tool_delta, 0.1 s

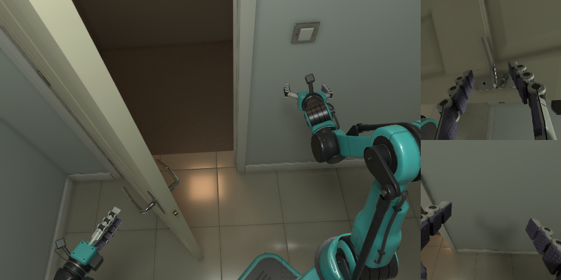R 282 914 722, 7 53 85, 100 0 -9, 116. L -358 945 262, 41 29 86, 22 -95 21, 60. Camera 1990, -6 87 49, 100 7 0

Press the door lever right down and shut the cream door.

R499500501500500500501 L500499510
